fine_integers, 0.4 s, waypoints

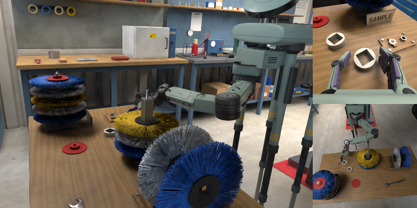R 807 -136 35, 78 -18 -60, -23 -97 0, 76. Base. Camera 1053 1009 502, -32 -90 -31, -95 32 4
80667,-13567,3478,27052,-3159,13451,7620,0,0,0

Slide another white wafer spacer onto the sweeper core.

80817,-13579,2885,27042,-3149,13457,7617,0,-1,0
